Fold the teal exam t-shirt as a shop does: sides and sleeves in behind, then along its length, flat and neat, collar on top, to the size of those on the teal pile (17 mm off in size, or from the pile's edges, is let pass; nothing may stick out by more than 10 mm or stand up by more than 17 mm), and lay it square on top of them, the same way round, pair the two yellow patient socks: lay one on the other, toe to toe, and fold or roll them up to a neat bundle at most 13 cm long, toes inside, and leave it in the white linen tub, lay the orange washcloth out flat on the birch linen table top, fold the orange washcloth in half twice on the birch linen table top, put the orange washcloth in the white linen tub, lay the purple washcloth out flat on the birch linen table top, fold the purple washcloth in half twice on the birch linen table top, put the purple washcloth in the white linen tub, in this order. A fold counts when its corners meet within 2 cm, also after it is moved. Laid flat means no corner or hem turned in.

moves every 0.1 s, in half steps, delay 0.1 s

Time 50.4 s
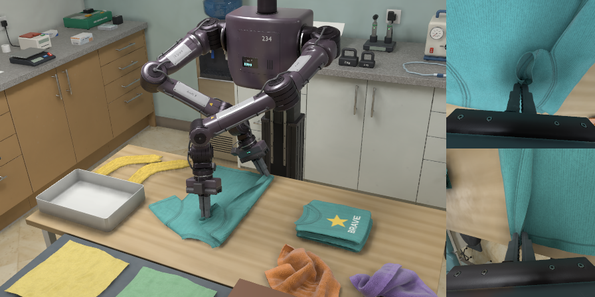C528 R527742641544587477423550540004e430646665 L472742580501594466592486463003e538644605

hold
L501498503
hold
hold
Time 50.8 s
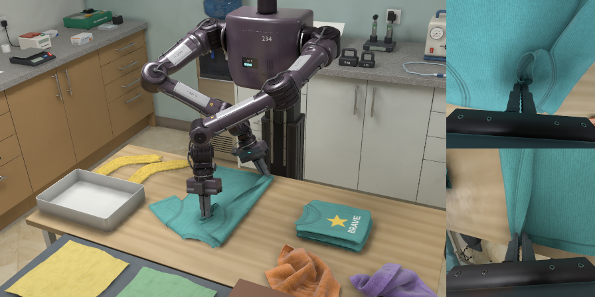C528 R528742641544587477423550540004e430646665 L472742580500594466592486463003e538643605

hold
R502498501 L504492500
R504496502 L507484499
R504494500 L510480498
L509480500
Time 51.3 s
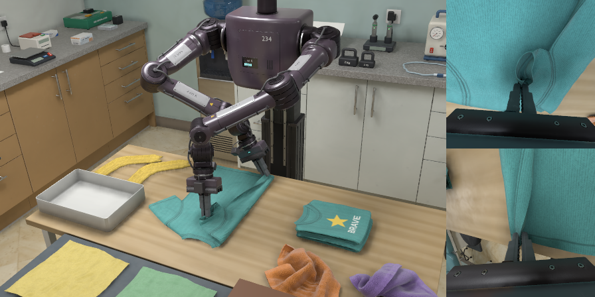C528 R528742641544587477423550540004e430646665 L473741579500594466592486463003e539642604

R504496502 L508482497
R504496502501500498500 L508484497
R504496500 L509488500
L509492500
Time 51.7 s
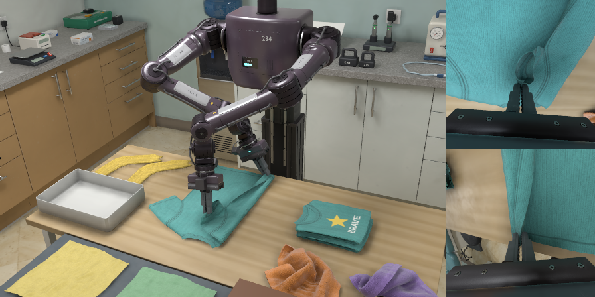C528 R528741641544587477423550540004e430646665 L474737579500594466592486463003e541640602

L508496497500498500500
R504500502 L508500497
L507506499
R504502502 L506510501
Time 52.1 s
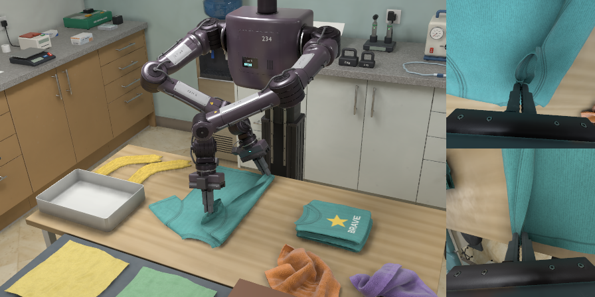C528 R528741640545587477423550540004e430646665 L475736578501594466592486464003e542640601

L506514501
R502504501 L506516501
L504516500
R502502501 L504512502
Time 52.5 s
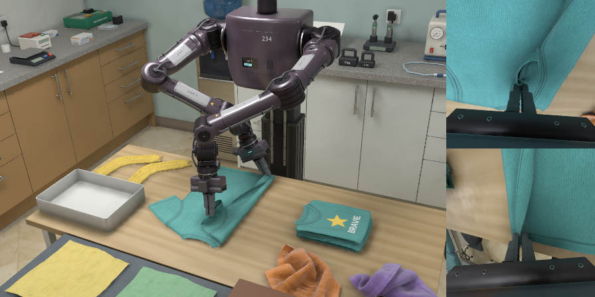C528 R529742640545587477423550540004e430647664 L476740578501594466592486464003e542641602

R502502501 L504506502499500502500
hold
hold
L501498503
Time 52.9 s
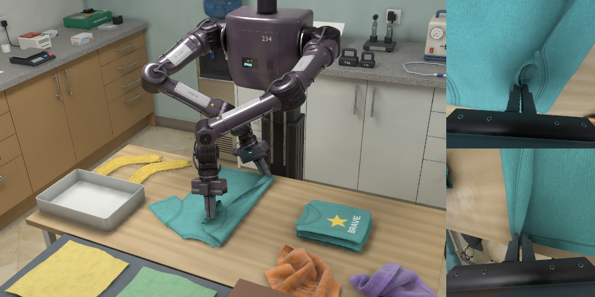C528 R529742640545587477423550540004e430647664 L477742577500594466592487464003e543643602

hold
hold
R502496501e502492495 L504486500502502501500
R504494500499500502500 L508470497504502500500
R507492499501500503500 L511464496504502500500e507474488
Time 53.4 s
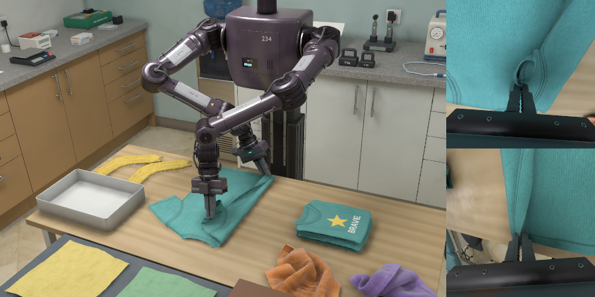C528 R529742640544587477423550540004e431646664 L477740577500594467592487463003e543642601

R507492499503500503500 L514466497504502500500
R504492500 L513464495504502502500
R504492500500500504500 L514464493504502502500
R507492499500500504500 L515468496504502500500
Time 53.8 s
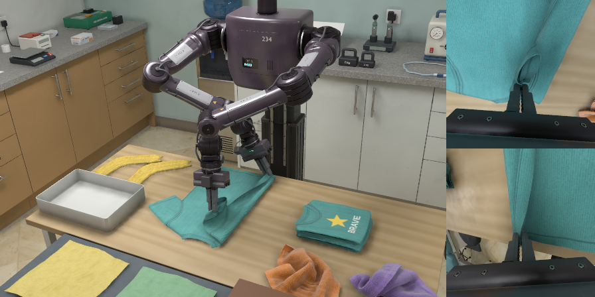C528 R529740640542588478422548540004e432645662 L479732576499595470591489461003e547637597

R507492499501500503500 L515470496506502501500
R504492500503500503500 L519468491504502500500
R505490498 L524470491504502500500
R507490499500500504500 L526470492504502500500
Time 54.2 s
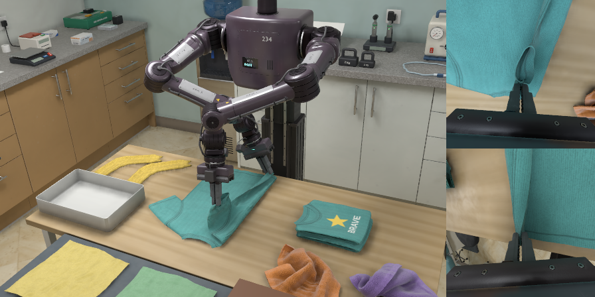C528 R531739639540589480421545541004e434644660 L483726574498596474591490459003e552633594

R506492501502500505500 L526472490504502500500
R507492499503500503500 L524476491504502500500
R505494498501500503500 L518482493503504499500
L510492498501502498500
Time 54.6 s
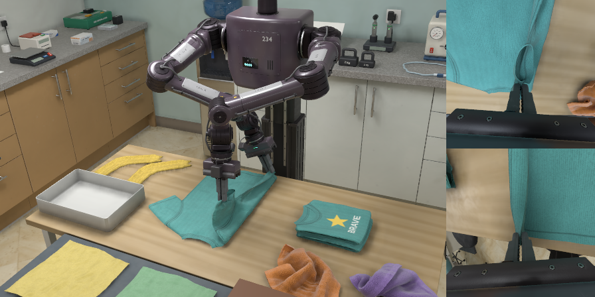C528 R532737639537591481419542542004e437643657 L488720572498597477590492457003e558630592

L500502504
R497502503499500497500 L490512509496498498500
R496504505 L484520511494498499500
R496506505497500497500 L479524513493496501500
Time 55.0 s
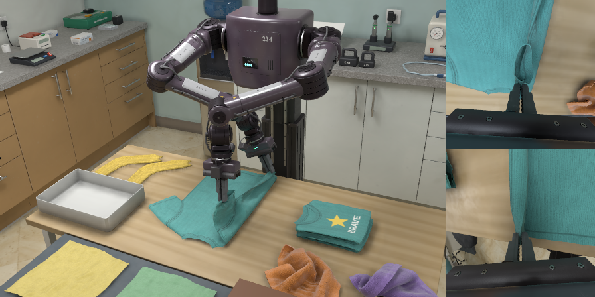C528 R532737639538591481420542542004e437643657 L487722572499597476590490457003e558630592

R496506505497500497500 L477528512493496501500
R496506505 L479530513
R498506505499500497500 L482528512496498500500e467512516
R498506504498500495500 L487526510496498500500
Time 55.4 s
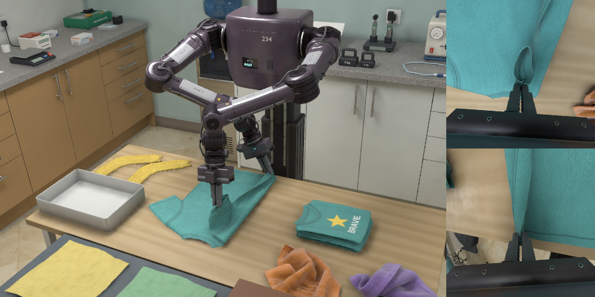C528 R530739639539590479420544541004e435644659 L482728574499596472591489459003e552634595

R498506504 L490522509496498500500
R498504504499500497500 L492522508
R499504502497500497500 L491522507497498501500
R499506502 L493522506497498501500
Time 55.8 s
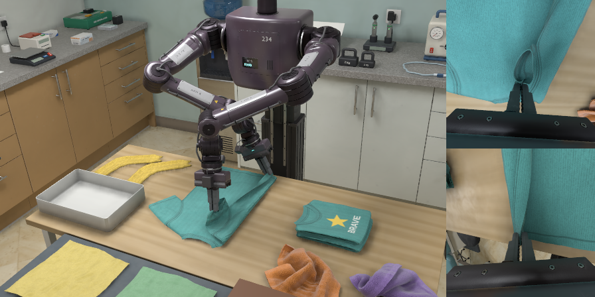C528 R530740640542588478422547540004e433645661 L480734576500595470591488461003e548636597

R498506504499500497500 L495520507
R498504504499500497500 L495520507497500501500
R499504502499500497500 L496520505
R499504502499500497500 L496518505498498499500
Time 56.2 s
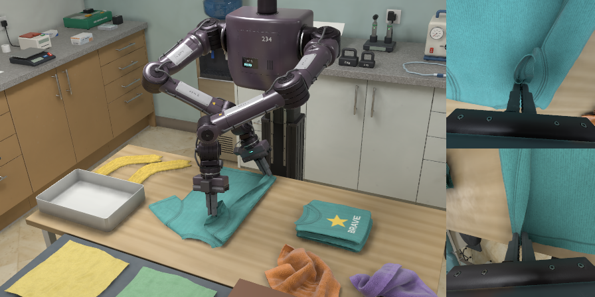C528 R529741640544587477423549540004e431646663 L478739577499595468592488462003e545640599

R499504502 L497516503498498499500
hold
L501500503
hold
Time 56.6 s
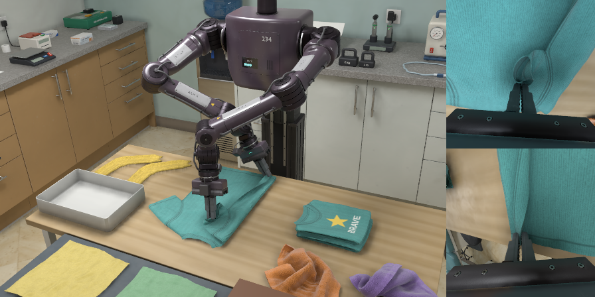C528 R529742640544587477423550540004e431647664 L477742577500594467592487463003e543642601

hold
hold
R502498501498500499522 L502498501500500500529
hold
R501498503
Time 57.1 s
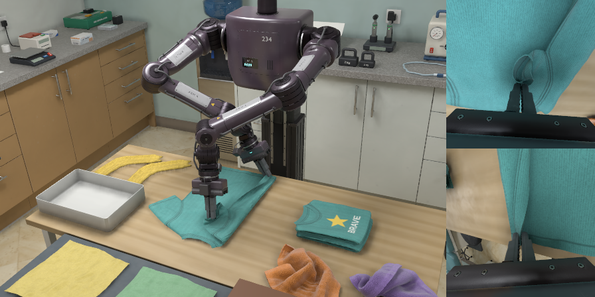C528 R529742640545586477423550540004e431647664 L477742577500594467592487463003e543642601

L504498502497500501500
hold
R499498502 L502498501
hold
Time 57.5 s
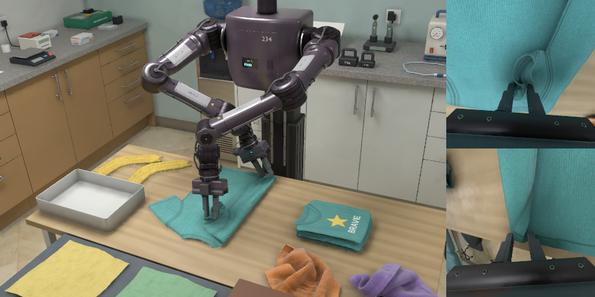C528 R529742640545586477423550539026e431647664 L477742577500594466592487463030e543642601

hold
R499498502 L498498504
R498496504501500503500 L496498505
R495498507 L493498506
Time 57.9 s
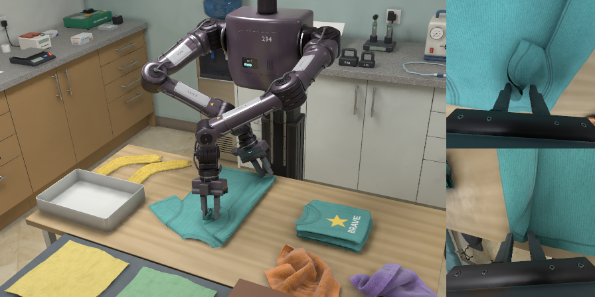C528 R528742640545586477423550539026e430646664 L477742577500594466592487463032e543642601

R492498508 L490498509
R488498508 L487498510
R487498510501500503500 L485498509
R485498509 L484498511
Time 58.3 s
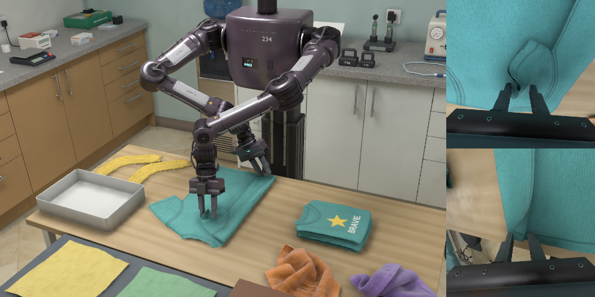C528 R527741641544587477423549540026e429645665 L475742578500594466592487463032e541643603

R488498508 L484498511
R489498506 L486498511
R489498506501500503500 L489498510
R491496507503500503500e499488497 L489496510
